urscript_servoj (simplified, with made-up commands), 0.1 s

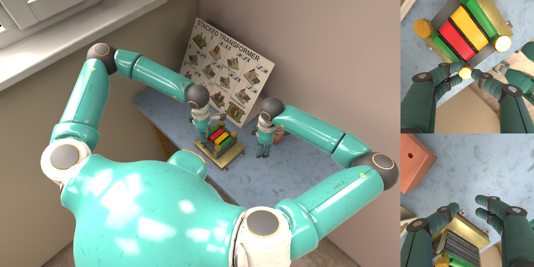R joints 75 60 -70 114 -97 85 50, 402 -178 76, -1 0 -100, -94 -34 1, 25, tips 0 -22 145, 12 21 147, -12 20 146. L joints 99 42 -88 115 -91 73 -67, 365 29 109, 5 -3 -100, -94 -34 -4, 12, tips 0 15 145, 12 -15 147, -12 -15 146. Torso joints 484. Base. Camera -96 -183 916, 48 24 -84, 37 -93 -6
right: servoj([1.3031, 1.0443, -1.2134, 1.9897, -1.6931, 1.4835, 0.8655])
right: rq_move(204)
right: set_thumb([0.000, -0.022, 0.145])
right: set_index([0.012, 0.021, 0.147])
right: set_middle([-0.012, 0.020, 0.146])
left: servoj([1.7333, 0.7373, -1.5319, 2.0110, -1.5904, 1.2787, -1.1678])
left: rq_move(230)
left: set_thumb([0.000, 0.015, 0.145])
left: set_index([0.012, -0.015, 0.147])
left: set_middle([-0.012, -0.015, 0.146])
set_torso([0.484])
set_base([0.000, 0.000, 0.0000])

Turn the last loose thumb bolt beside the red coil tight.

right: set_index([0.012, 0.020, 0.147])
right: set_middle([-0.012, 0.021, 0.146])
left: servoj([1.7189, 0.7604, -1.5174, 2.0163, -1.5831, 1.2588, -1.1266])
left: rq_move(226)
left: set_thumb([0.000, 0.017, 0.145])
left: set_index([0.012, -0.017, 0.147])
left: set_middle([-0.012, -0.017, 0.146])
